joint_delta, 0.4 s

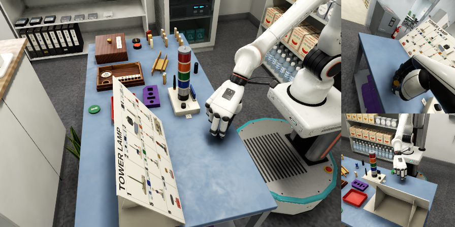R joints -3 1 133 55 26 -93, 534 121 24, 3 2 -100, 81 58 4, 17, tips 22 48 176, 34 85 178, 9 86 178, -14 60 80, -31 59 73. Torso joints 355. Base. Camera 862 634 710, -16 -68 -71, -97 24 -2

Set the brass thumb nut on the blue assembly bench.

R499501501503499497504t500497500i500502500m501501500r500499500l501500501 B500500500
